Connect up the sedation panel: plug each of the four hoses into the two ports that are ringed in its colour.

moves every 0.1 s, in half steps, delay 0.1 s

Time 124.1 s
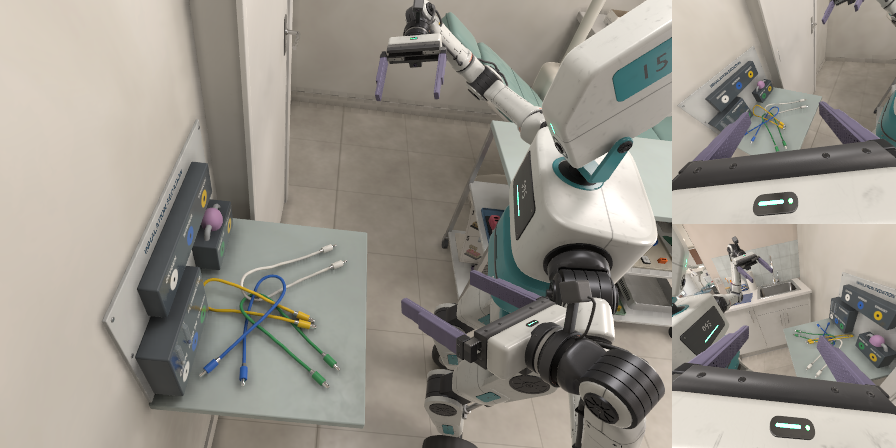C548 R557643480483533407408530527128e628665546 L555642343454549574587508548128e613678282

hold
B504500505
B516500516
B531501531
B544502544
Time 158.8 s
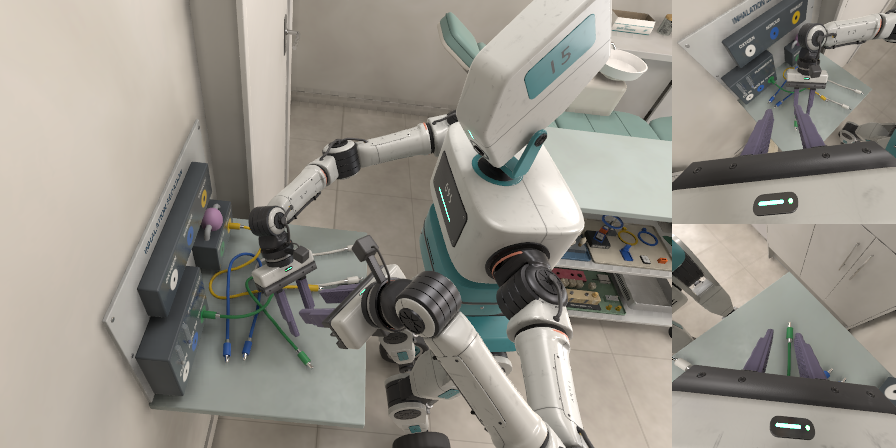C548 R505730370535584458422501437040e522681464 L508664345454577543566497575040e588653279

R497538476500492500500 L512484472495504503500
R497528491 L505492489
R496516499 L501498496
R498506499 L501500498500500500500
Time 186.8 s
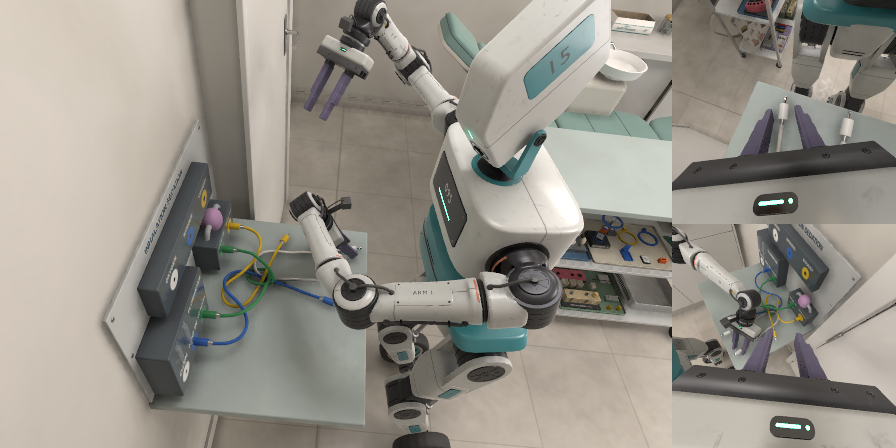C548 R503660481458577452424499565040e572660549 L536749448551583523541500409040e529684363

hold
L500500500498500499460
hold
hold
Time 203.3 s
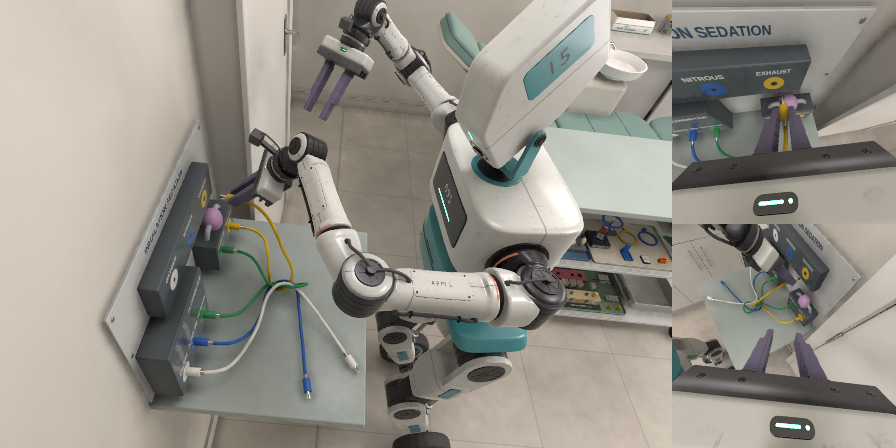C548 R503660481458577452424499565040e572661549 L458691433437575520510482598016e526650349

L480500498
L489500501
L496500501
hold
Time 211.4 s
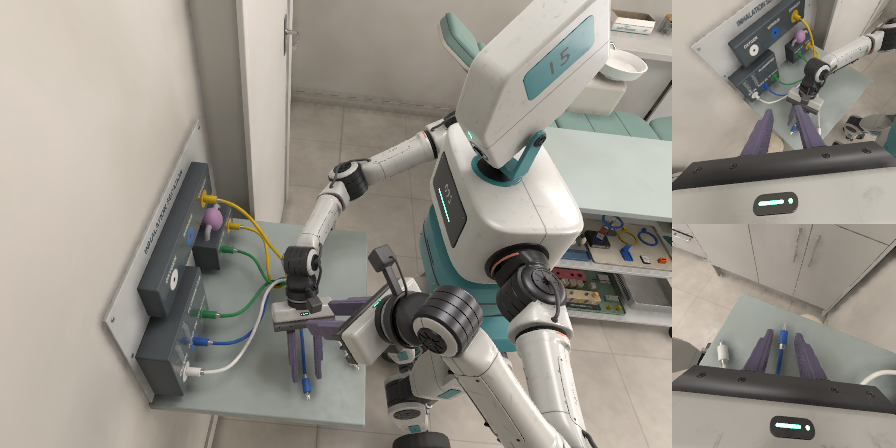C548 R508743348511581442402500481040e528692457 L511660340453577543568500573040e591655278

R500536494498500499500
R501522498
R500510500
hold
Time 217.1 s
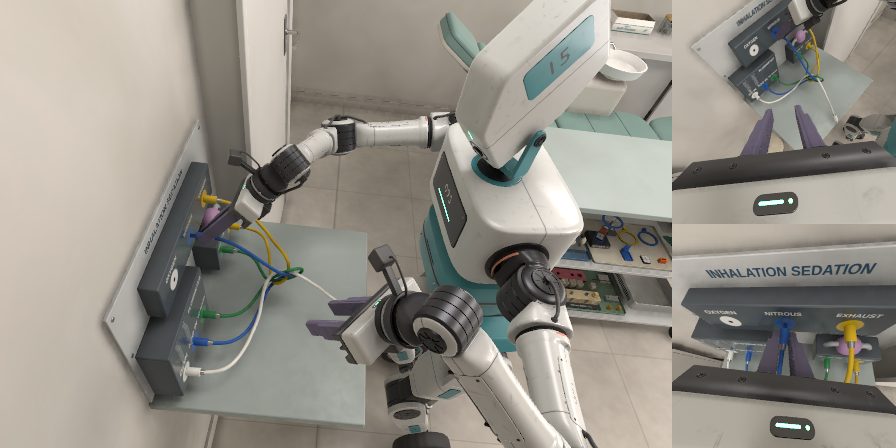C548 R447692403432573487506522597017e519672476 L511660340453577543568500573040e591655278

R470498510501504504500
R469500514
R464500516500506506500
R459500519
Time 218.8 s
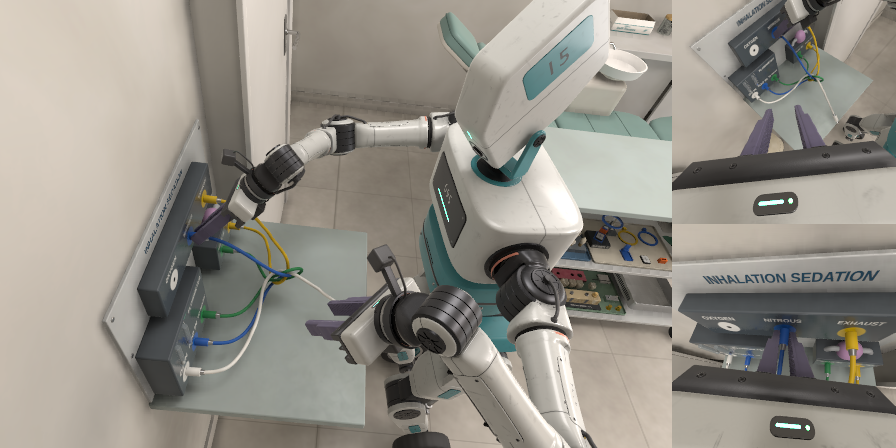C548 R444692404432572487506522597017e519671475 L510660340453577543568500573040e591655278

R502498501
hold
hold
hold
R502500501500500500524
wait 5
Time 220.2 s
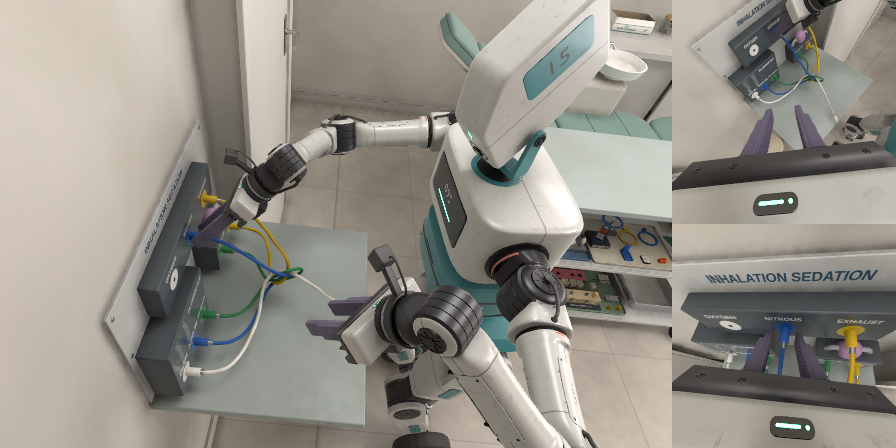C548 R445691403432572487505522597041e519671475 L511660340453577543568500573040e591655278

R532474503502496501500
R541478502506488500500
R549486498508478500500
R548498493512470502500
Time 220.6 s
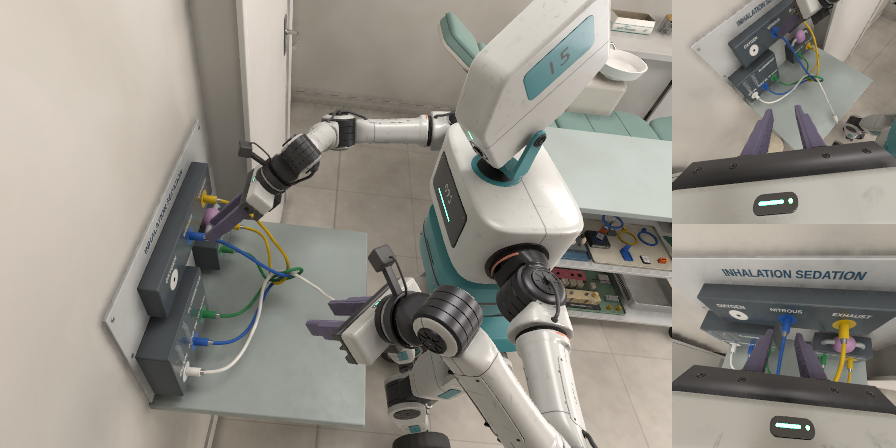C548 R454686404433573485499519598041e519669478 L511660340453577543568500573040e591655278

R547510489515464500500
R548516487516462501500
R547516489516462501500
R547516489515462500500
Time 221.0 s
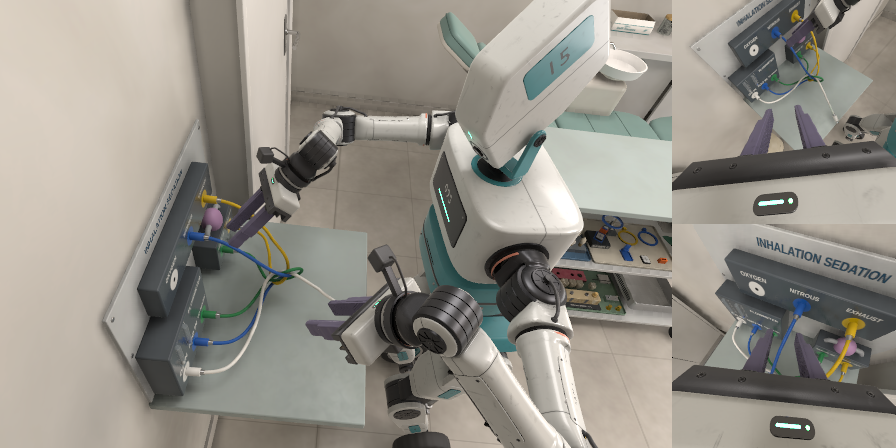C548 R464688401437574475472508596041e519670484 L511660340453577543568500573040e591655278

R549514490515462500500
R549514490516462501500
R549514490516462501500
R549516490515462500500
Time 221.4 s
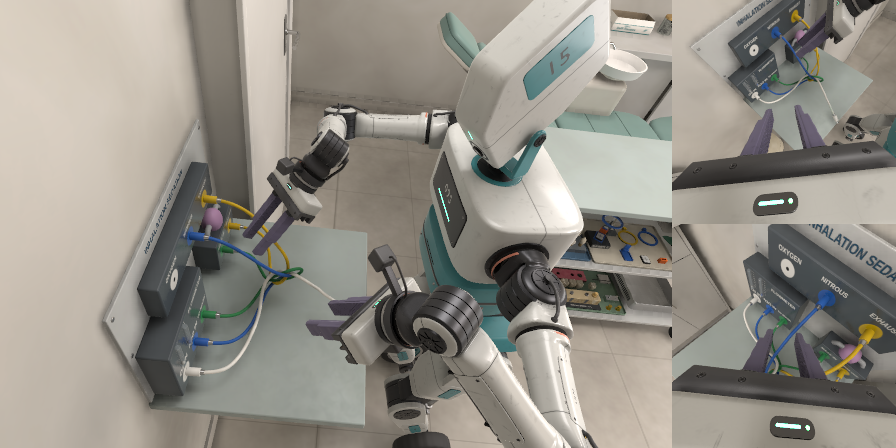C548 R475691399445577467445497584041e520671488 L511660340453577543568500573040e591655278

R549516490515462500500
R548516491516460501500
R548514491516460501500
R548514491515462500500
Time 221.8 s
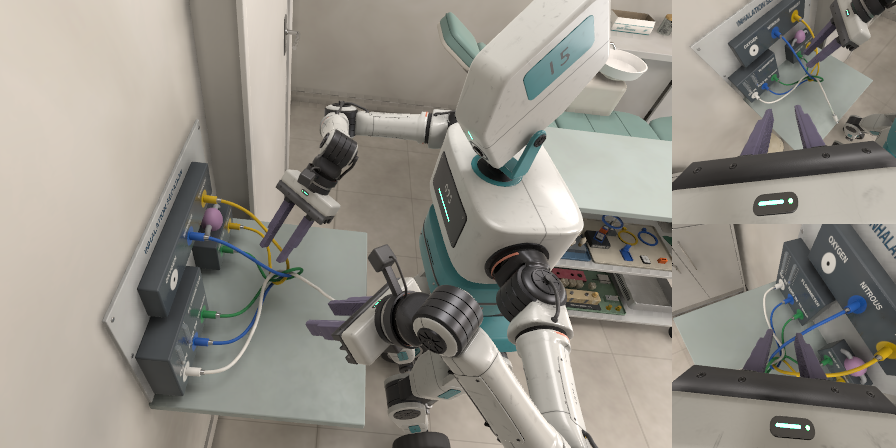C548 R486695397455581462423487562041e521671491 L511660340453577543568500573040e591655278

R548516491515462500500
R548516491516462501500
R550514492516462501500
R550516492515462500500
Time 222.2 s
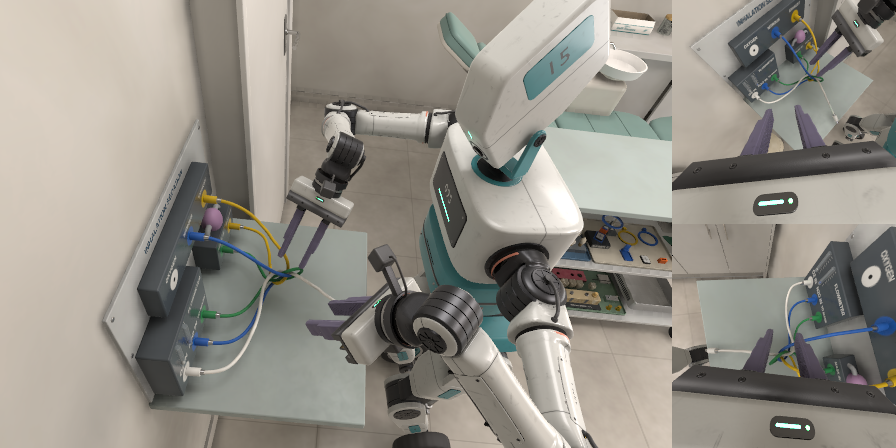C548 R497698395466585460409480535041e521671491 L511660340453577543568500573040e591655278

R550516494515462500500
R550516494516462501500
R548516493516462501500
R546520493515462500500
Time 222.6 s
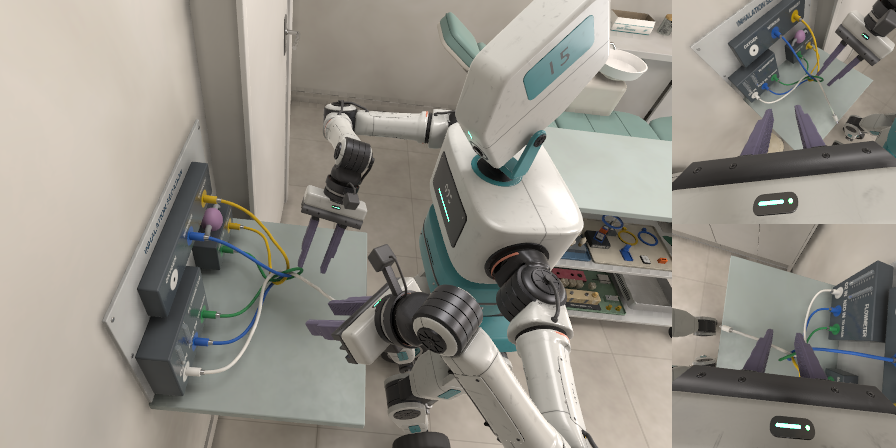C548 R508701394477590462403477505041e520669489 L511660340453577543568500573040e591655278

R546522493515462500500
R542526494516462503500
R538530492516462503500
R538532492515462500500
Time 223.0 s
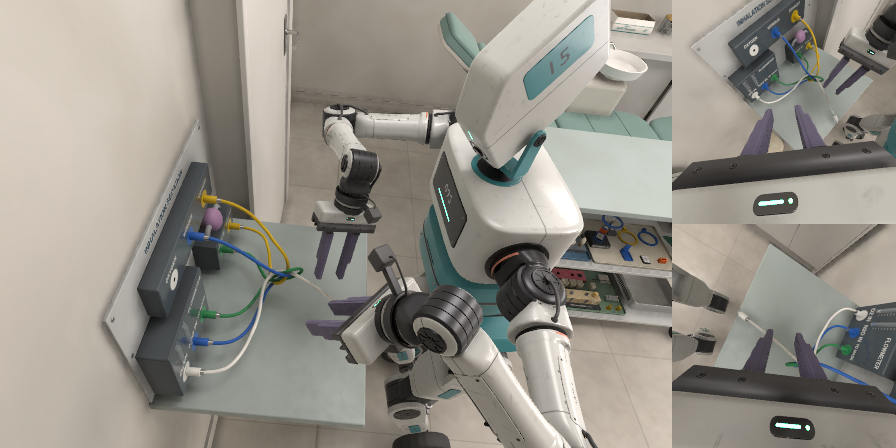C548 R518707392486594468406477473041e519669485 L511660340453577543568500573040e591655278

R537534494515462500500
R537534496515462500500
R535534494516462501500
R535532494516462501500
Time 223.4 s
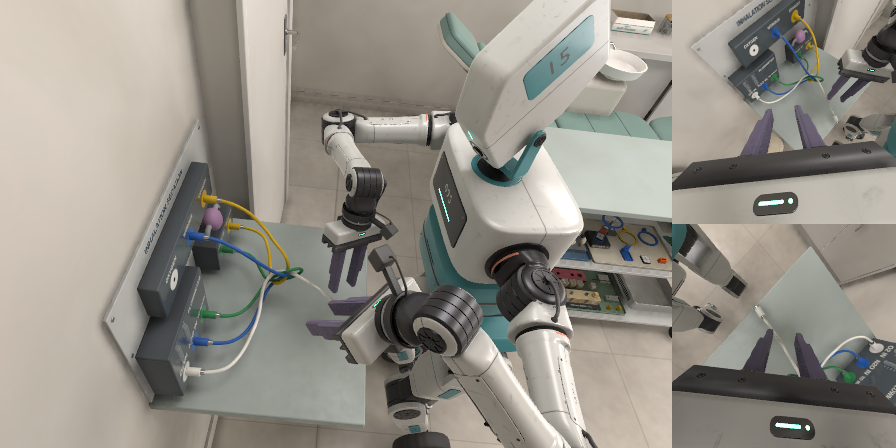C548 R526714391494597476419481445041e519670479 L511660340453577543568500573040e591655278

R535532494514462502500
R535532496514462502500
R535532496516462501500
R535532494516462501500
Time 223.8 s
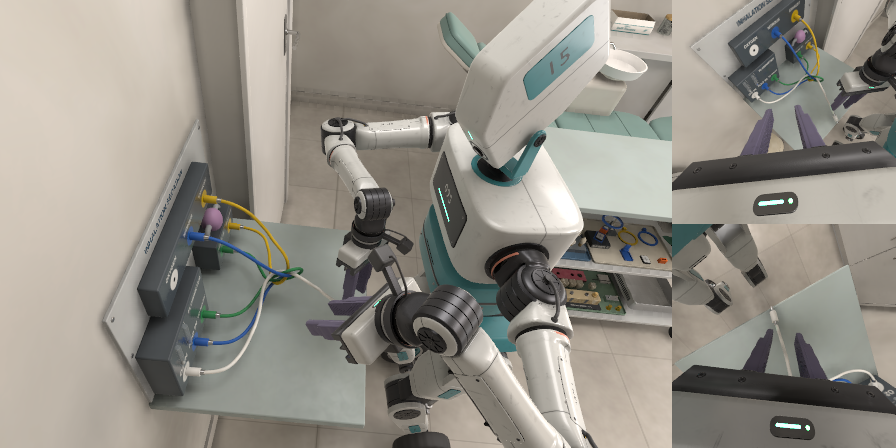C548 R534722390498599486439488422041e519670472 L511660340453577543568500573040e591655278

R533534495514464502500
R530536497512466502500e507512462
R526536497510472501500e507514469
R518538497508480500500e506516479
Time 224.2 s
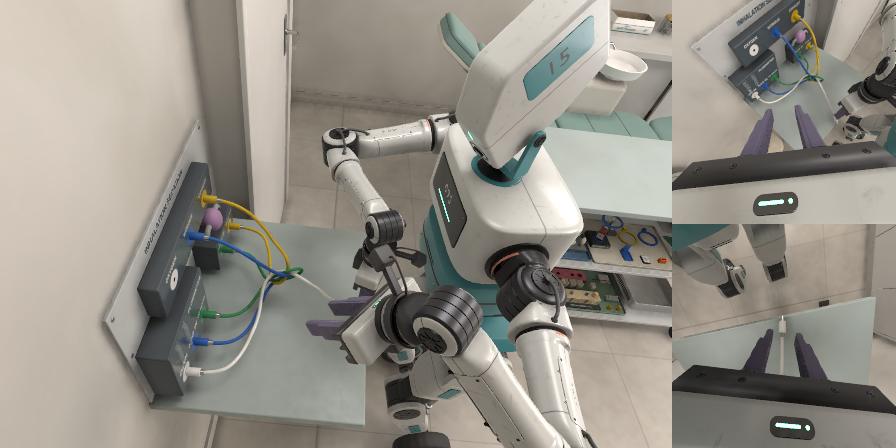C548 R541729389499600497463497407041e520671463 L511660340453577543568500573040e591655278

R511536499504488501500
R504524499502496501500
R501514498
R501506498
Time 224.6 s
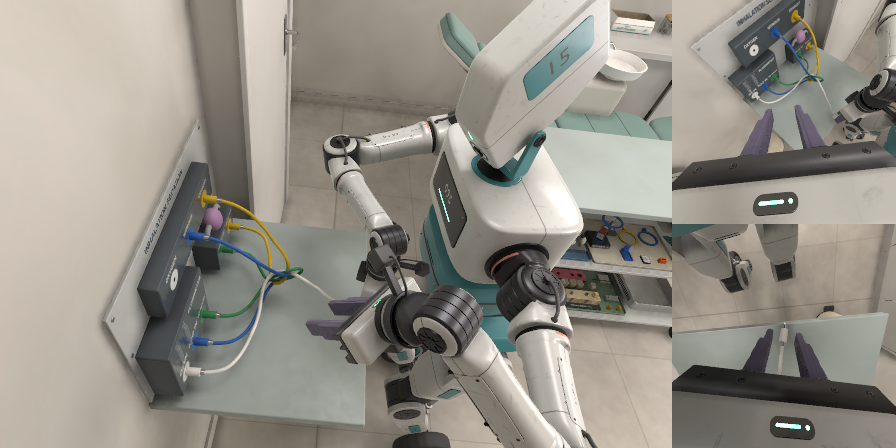C548 R543736388499600500470500405041e521674460 L511660340453577543568500573040e591655278

hold
hold
R498502501
R493514502
R486528504
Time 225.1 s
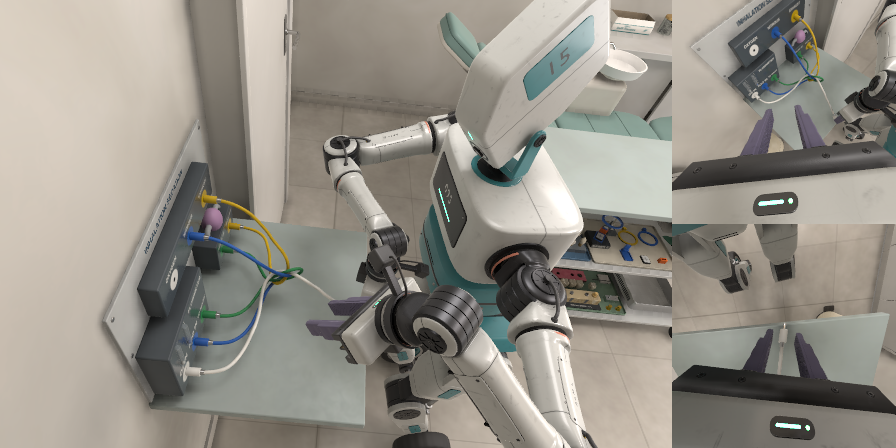C548 R543736388499600500469500405041e521675460 L511660340453577543568500573040e591655278

R484538506499500498500
R484542504
R491536503
R498522501
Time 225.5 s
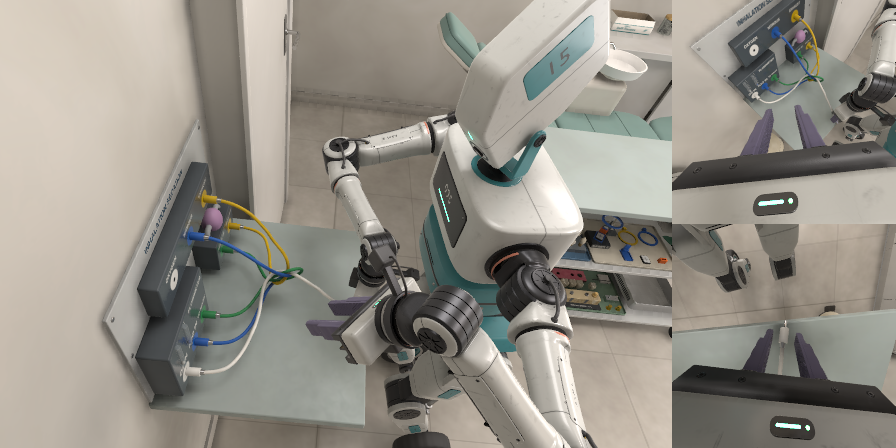C548 R539744389500600500469500405041e522678462 L511660340453577543568500573040e591655278

R500510500
hold
hold
R500500500500500500460
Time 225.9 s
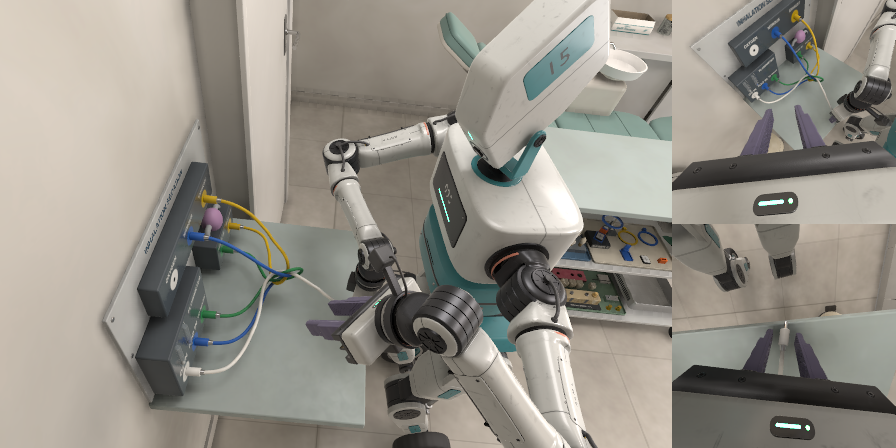C548 R539747389500600500469500405041e522680463 L511660340453577543568500573040e591655278

hold
hold
hold
hold
hold
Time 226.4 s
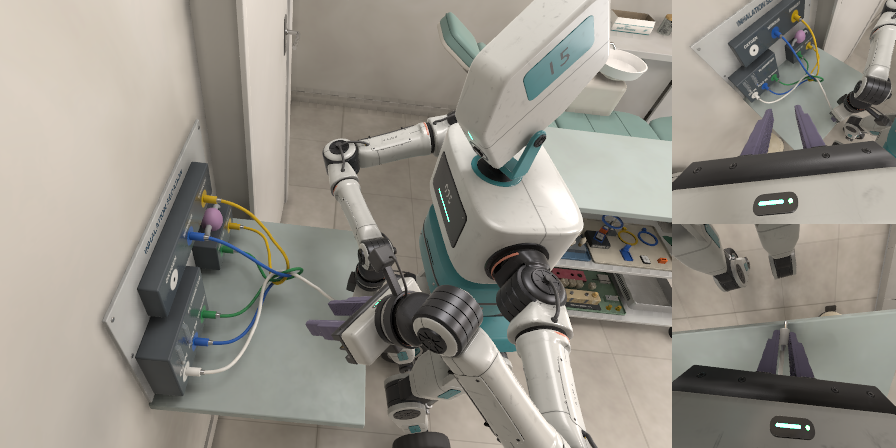C548 R539747389500600500469500405017e522680463 L511660340453577543568500573040e591655278

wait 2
R500494500
R500488500
R498478499500504500500
R494470498498508499500
R485466495495514496500
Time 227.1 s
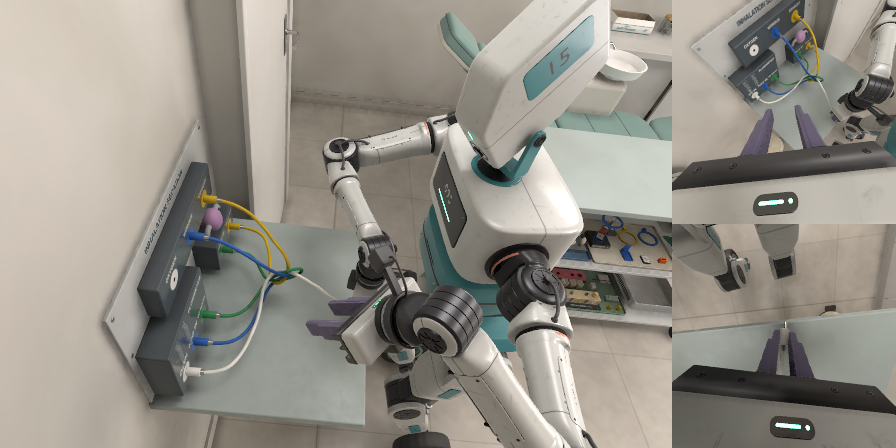C548 R539745389500600500468500405017e522679463 L511660340453577543568500573040e591655278

R479466494493522496500
R473470492489532495500 L500500500
R469474491487536494500
R467474492487536494500
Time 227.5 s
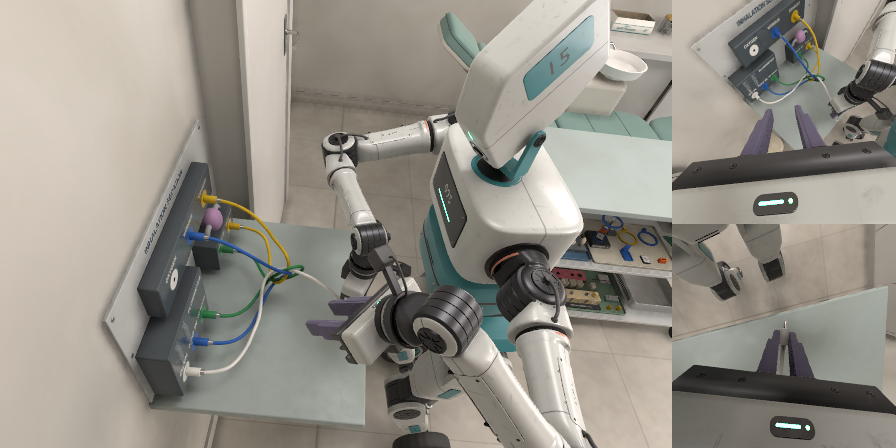C548 R535737388502600494453495412017e521677466 L511660340453577543568500573040e591655278

R465474492487536494500
R466474490487538494500
R466476490490538493500
R466476490487536494500
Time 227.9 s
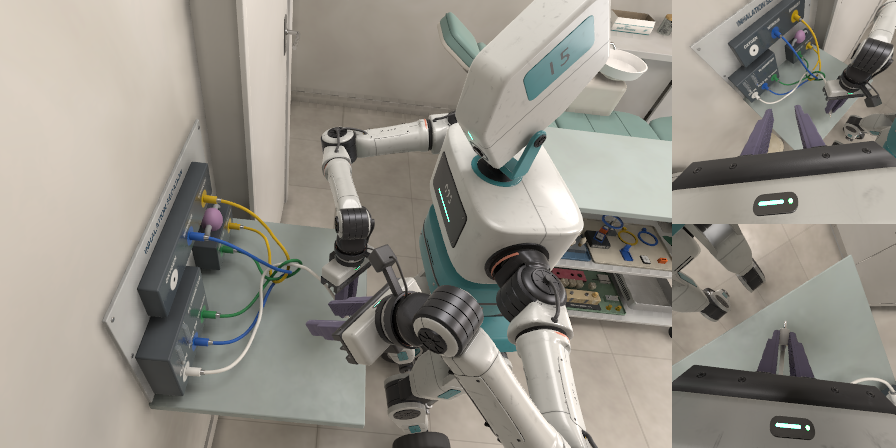C548 R527732386504598483430491430017e520677472 L511660340453577543568500573040e591655278

R465474492487536494500
R465474492487536494500
R463474491487536494500e502508513
R461476490487538494500
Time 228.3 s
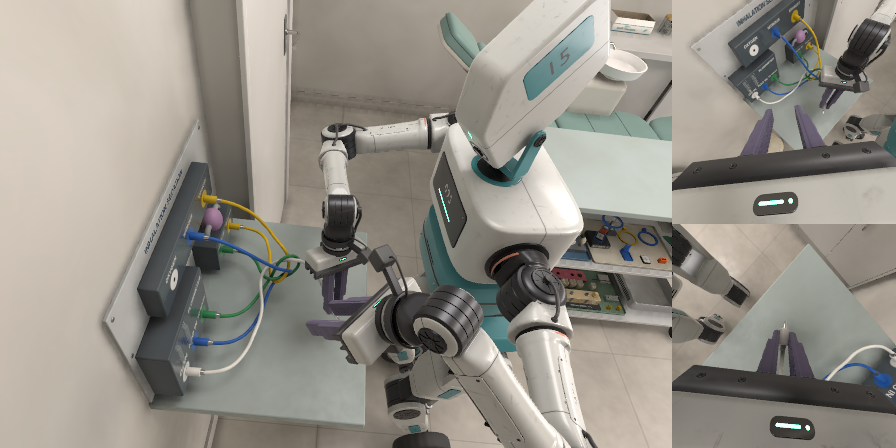C548 R520726384503596473412489453017e520677476 L511660340453577543568500573040e591655278

R463476491487538494500
R463476491489536495500
R461476490489536495500
R461476490487536494500
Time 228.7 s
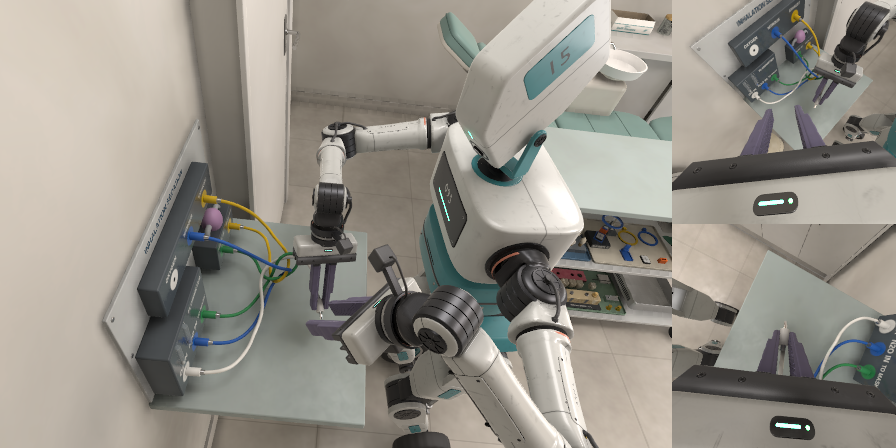C548 R511720382498593464402491481017e520678478 L511660340453577543568500573040e591655278

R461478492487536494500
R459478492487538494500
R461478492487538494500
R461478492487536494500
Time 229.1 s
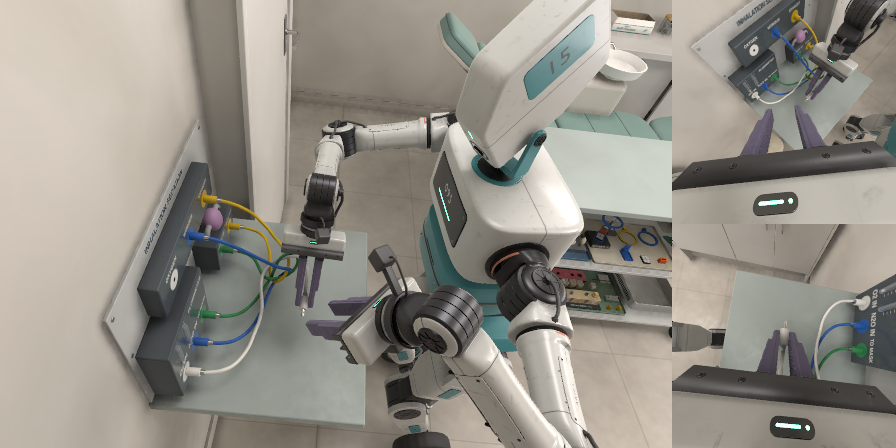C548 R503715379491589456401496510017e521678480 L511660340453577543568500573040e591655278

R461478492487536494500
R458478494487536494500
R458476494487536494500
R461476492489538495500
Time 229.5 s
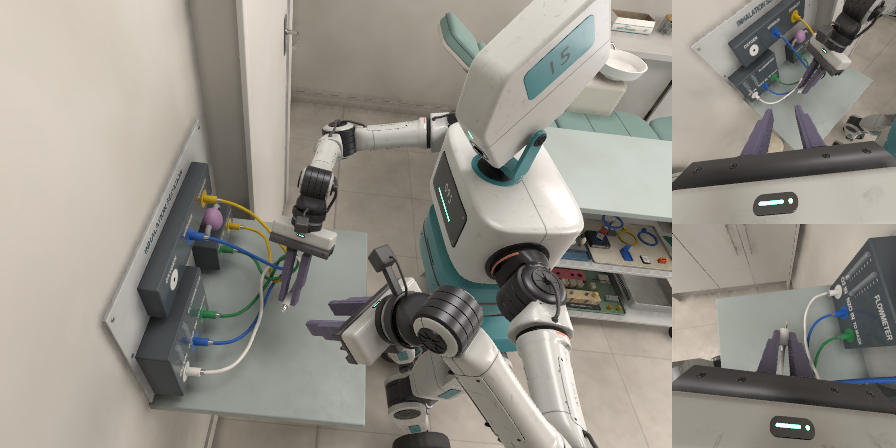C548 R494710378483586451407503538017e521678480 L511660340453577543568500573040e591655278

R461476492489538495500
R460478494487536494500
R460478494487536494500
R460478494487538494500
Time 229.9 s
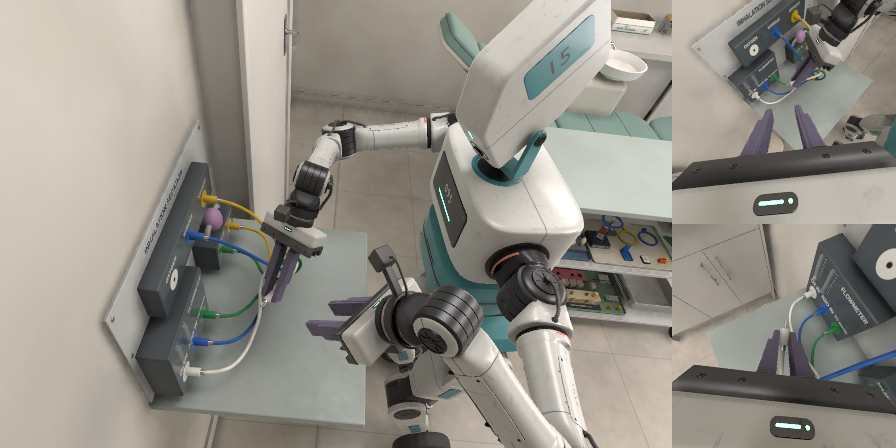C548 R485705376473582450422512562017e520677478 L511660339453577543568500573040e591655278

R458480494489538497500
R458482494489536497500
R457480496487536494500
R457480496487536494500
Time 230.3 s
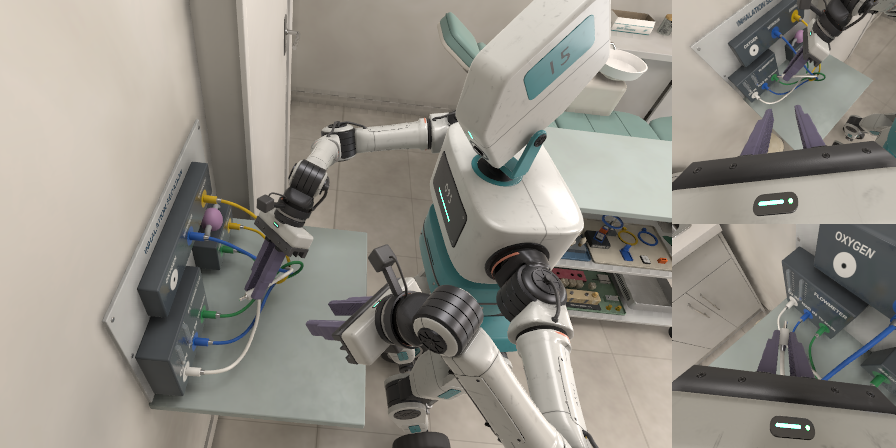C548 R476701375462579452443521579017e520676475 L511660340453577543568500573040e591655278

R460482494487536494500
R459482496487538494500
R459482496487538494500
R459482496489536495500
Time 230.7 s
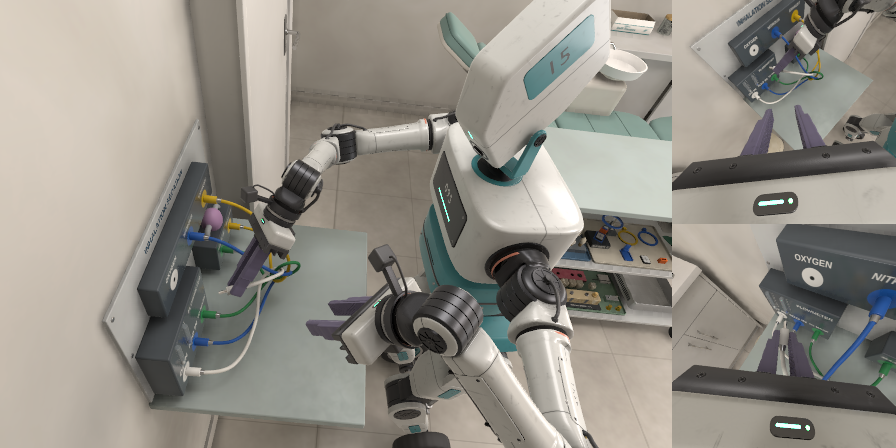C548 R466697374453576456469532589017e520674470 L511660340453577543568500573040e591655278

R457482496489536495500
R457482496489534495500
R457486496489528495500
R459488498492520498500
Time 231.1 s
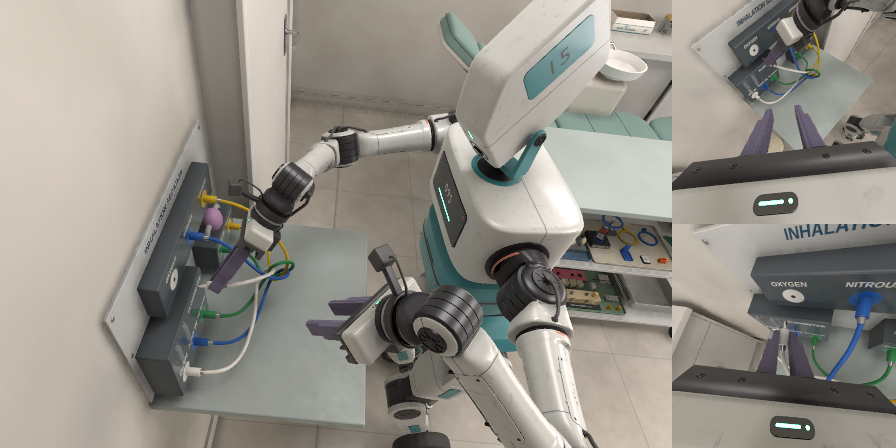C548 R457693374446575463495541591017e520671463 L511660340453577543568500573040e591655278

R465492500496512499500
R475496501498506499500
R484498497
R492498498
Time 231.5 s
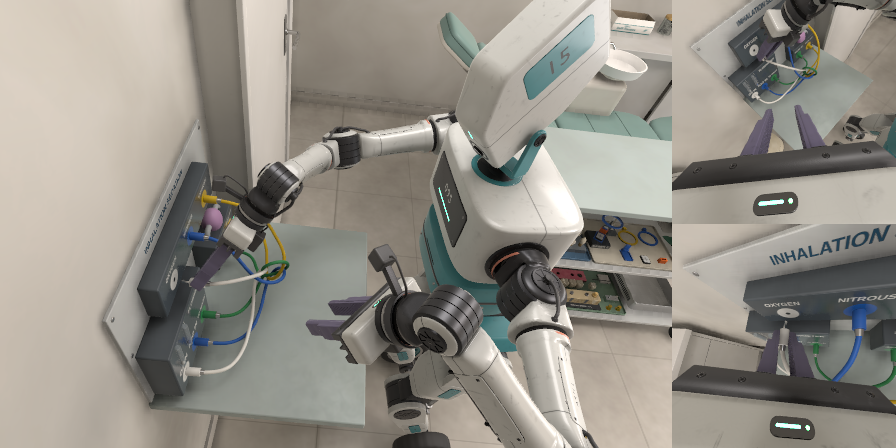C548 R449692374443575466505544590017e521668458 L511660340453577543568500573040e591655278

R498498499
hold
hold
R495500503
R488502505498502499500
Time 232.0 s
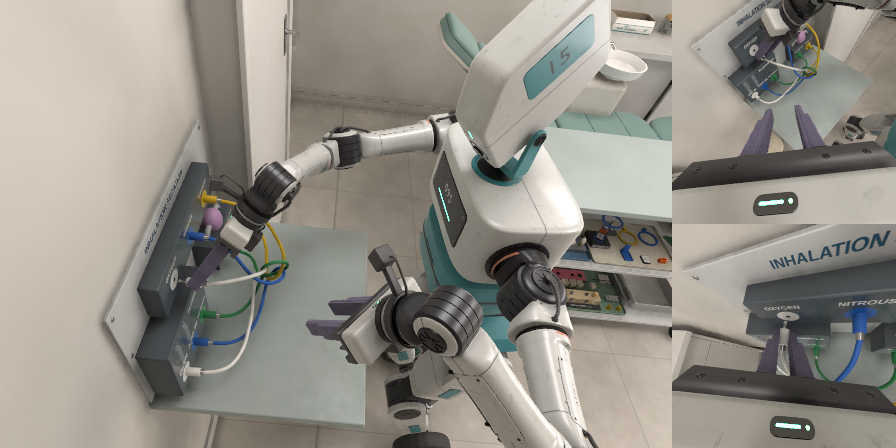C548 R448692374443575466505544590017e521668458 L511660340453577543568500573040e591655278

R482502503
R478502504500502500500
R476500503
R473502507499504502500
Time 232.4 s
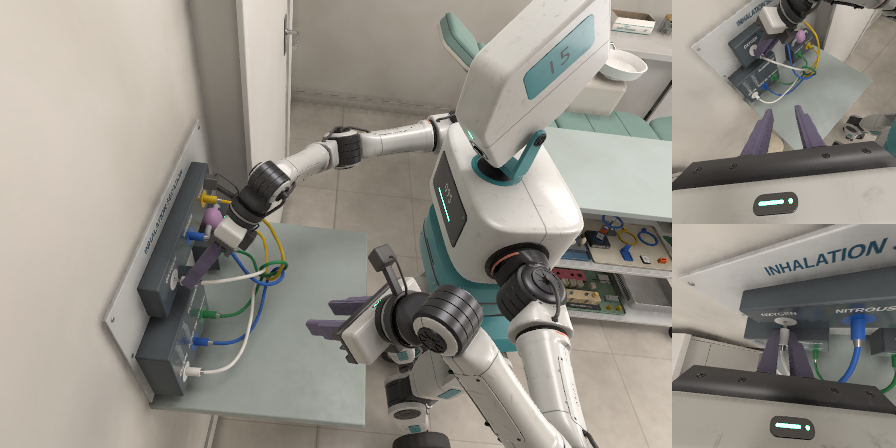C548 R445692374443575466506545589017e521667457 L511660340453577543568500573040e591655278

R468504509
R467504513501506504500
R459506517
R454506520502508507500
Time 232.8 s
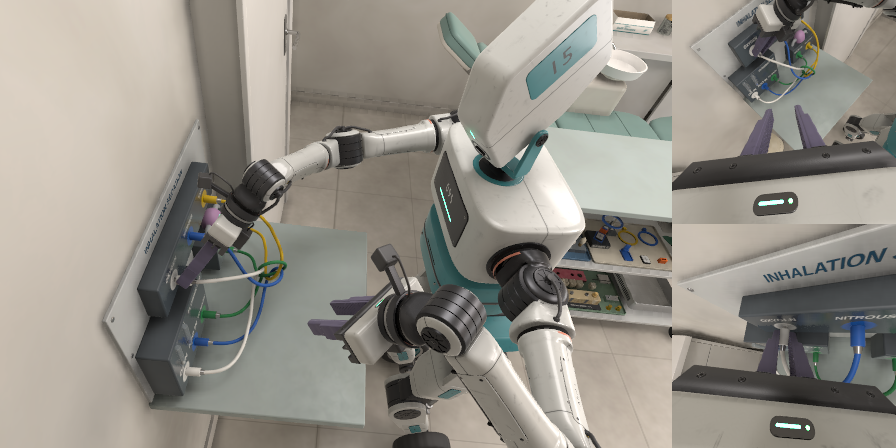C548 R443692375443575466506545589017e521666456 L511660340453577543568500573040e592655278

R459506519
R463506518
R473504513501506504500
R483502507501504502500
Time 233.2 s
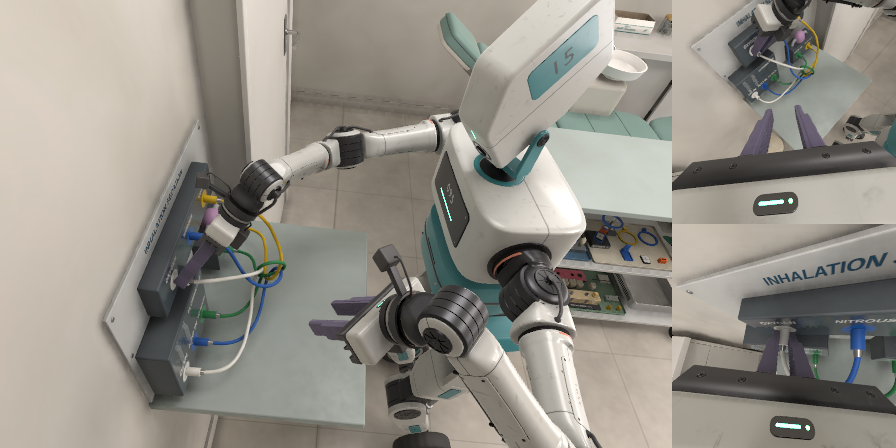C548 R442692375443575466506545589017e521665455 L512660339453577543568500573040e592655278

R498500501500500500500
R510500495500498500500
R511500493
R510498495501498498500
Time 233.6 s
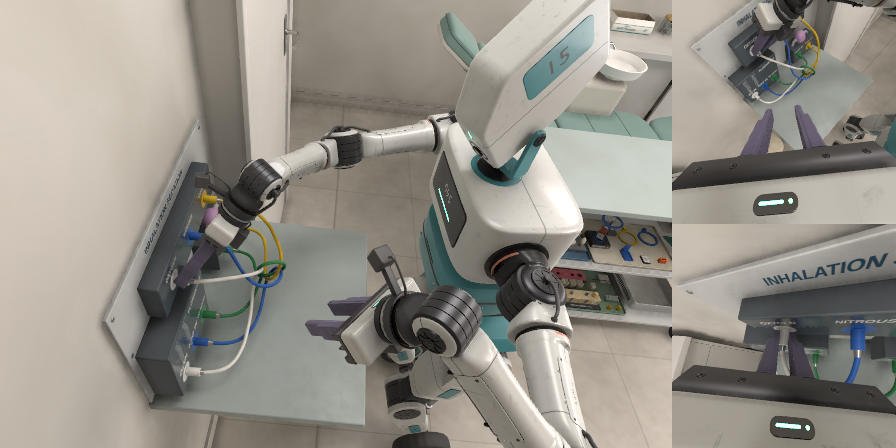C548 R442692375443575466506545589017e521666456 L510660340453577543568500573040e591655278

R510498495
hold
R502498501500500500500
hold
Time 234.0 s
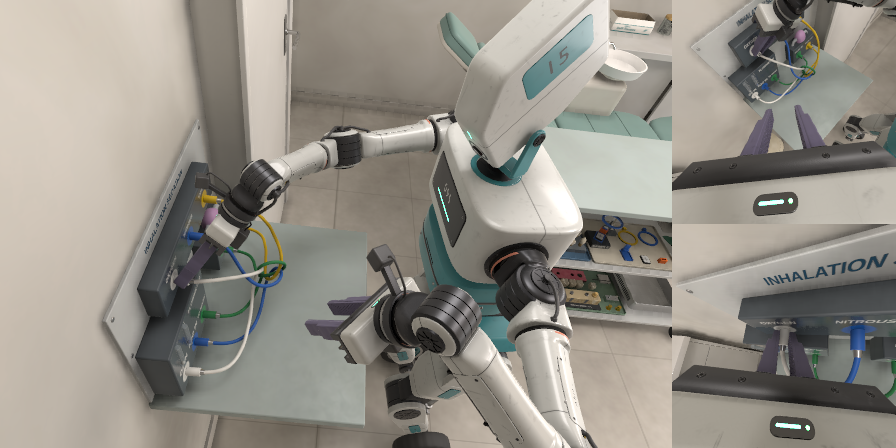C548 R442692375443575466506544589017e521665456 L510660340453577543568500573040e591655278

R502498499
hold
R500500500500500500500
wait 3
R500498500500500500523
R500500500
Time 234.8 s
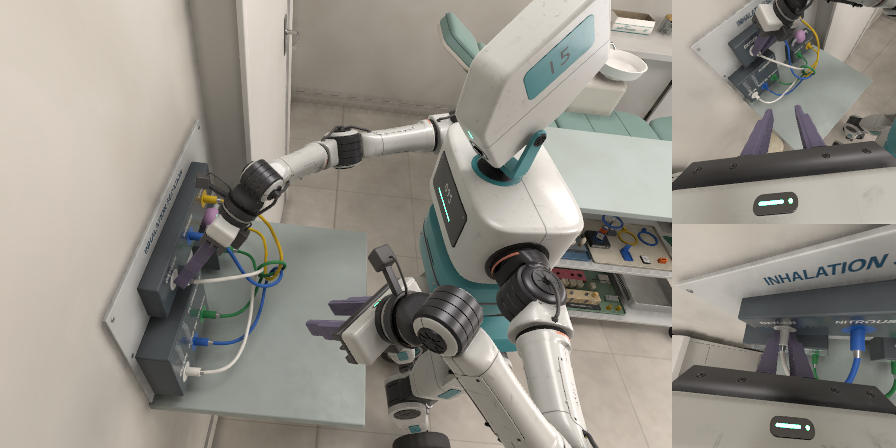C548 R442692375443575466505544590017e521666456 L511660340453577543568500573040e591655278

hold
hold
hold
R506498500
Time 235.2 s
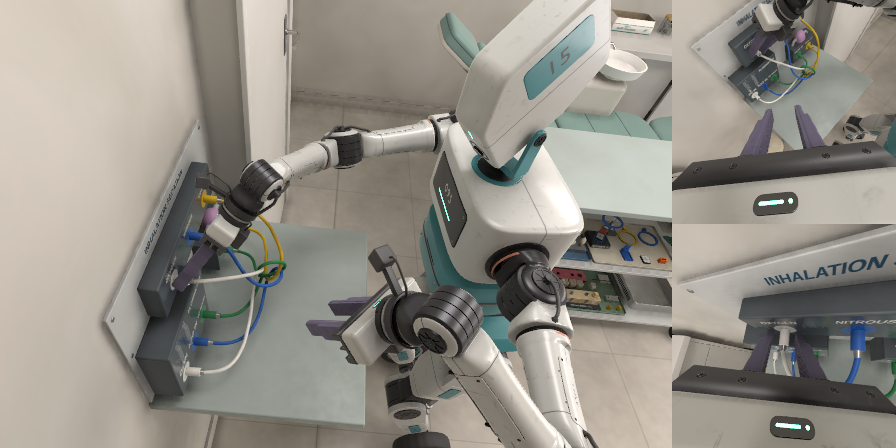C548 R442692375443575466505544590040e521666456 L511660340453577543568500573040e591655278

R513494498499500498500
R521484500
R528472504
R537462496
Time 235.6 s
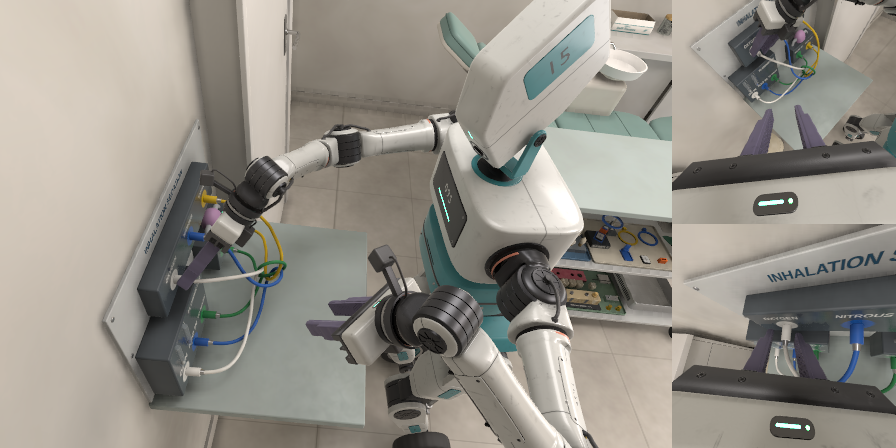C548 R446689375444575466506545589040e521665457 L511660340453577543568500573040e591655278

R544454480
R552452457
R558452438
R553458434
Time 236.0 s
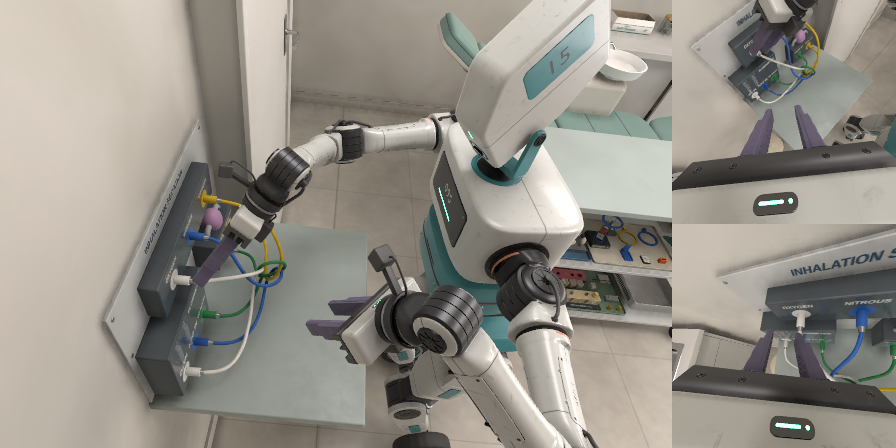C548 R456679368444575466505545589040e521661455 L511660340453577543568500573040e591655278

R547466441
R533476458e515468465
R518484476e509474484
R507492490e504484495
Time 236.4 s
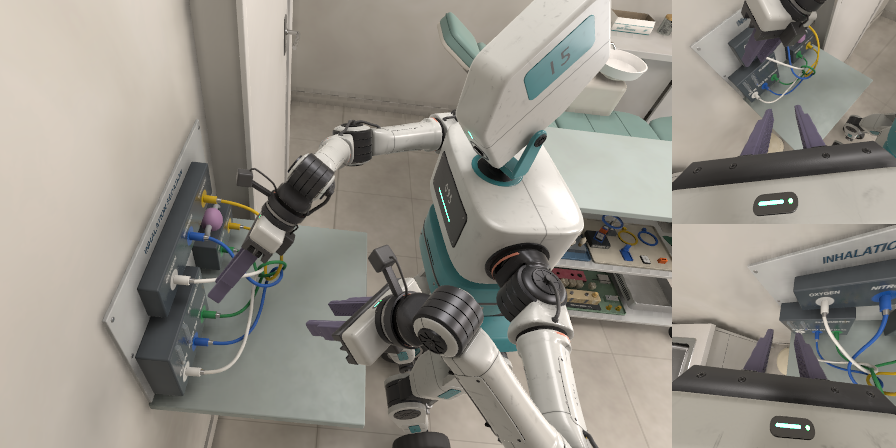C548 R465672357444575466506544589040e525654445 L511660339453577543568500573040e591655278

hold
R501500498
hold
R500500500
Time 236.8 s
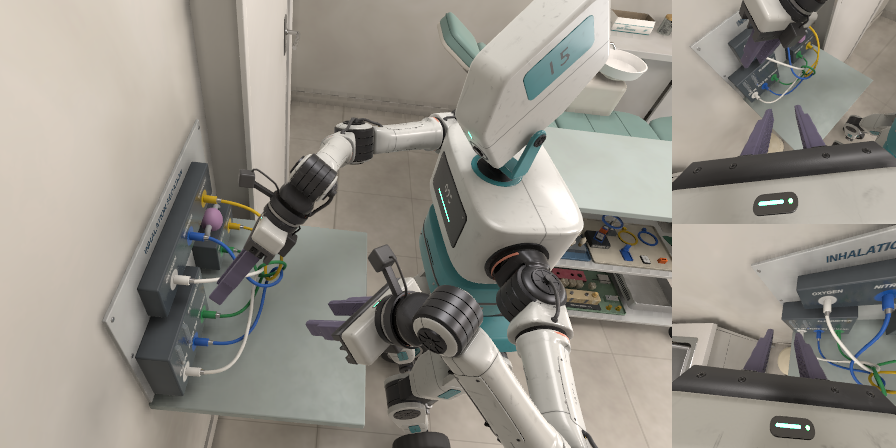C548 R466672356444575466506545589040e525651444 L511660340453577543568500573040e591655278

hold
hold
hold
hold
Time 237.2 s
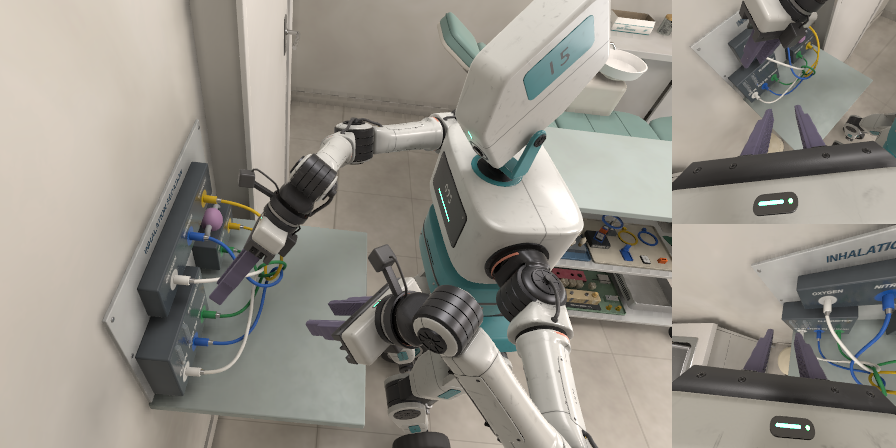C548 R465672356444575466506545589040e525652444 L511660340453577543568500573040e591655278

hold
hold
hold
hold
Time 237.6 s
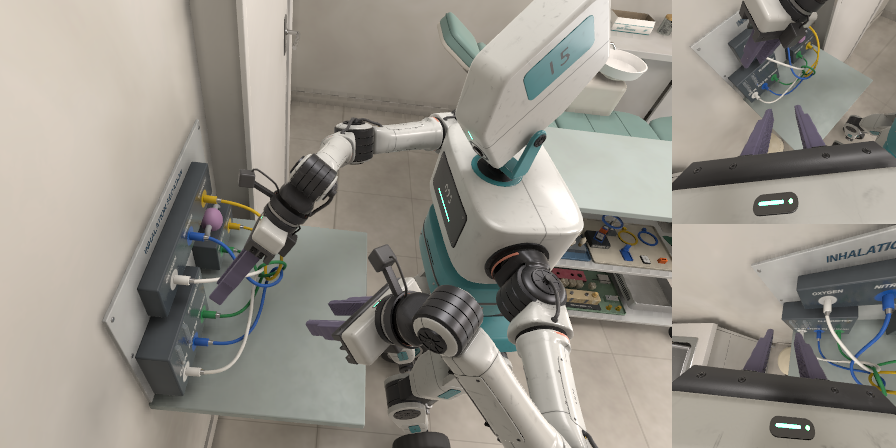C548 R465672356444575466506545589040e525652444 L511660340453577543568500573040e591655278

done
